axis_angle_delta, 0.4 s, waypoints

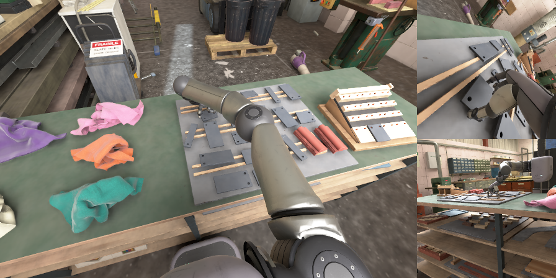R 633 -147 844, 0 0 -100, 14 -99 0, 46, tips 12 -1 104, 13 79 105, 5 37 54, -9 35 49. Base. Head -14 53. Camera 124 -19 1346, 59 -15 -80, -25 -97 0

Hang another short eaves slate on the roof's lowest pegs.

position: 0.0 0.0 1.8; rotation: 0.19 -0.91 -0.37 0.1; gripper: 3.2; thumb: 0.1 1.1 0.1; index: 0.0 -1.2 0.1; middle: 0.0 0.1 -0.2; ring: 0.0 0.1 -0.2
